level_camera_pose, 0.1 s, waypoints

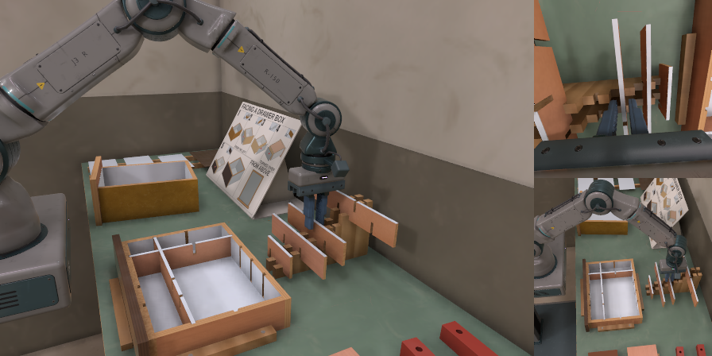R 106 354 756, 0 100 0, -90 0 -44, 16. Base. Camera 1297, 0 32 95, 100 -1 0
R526588439500600500410500456016 B500500500

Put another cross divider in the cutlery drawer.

R526589439500600500410500456016
